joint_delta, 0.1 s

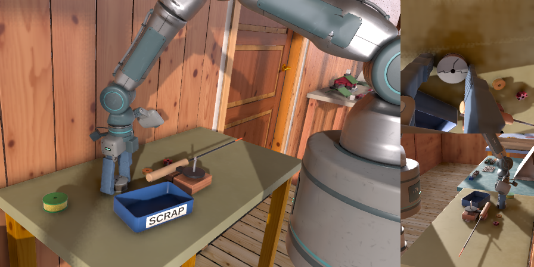R joints -16 63 85 -15 33 -164, 624 139 18, 2 -14 -99, 22 -97 14, 66. Torso joints 318. Camera 1 755 466, 50 -80 -32, -82 -56 11

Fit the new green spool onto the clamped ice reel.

R502496502500501497500
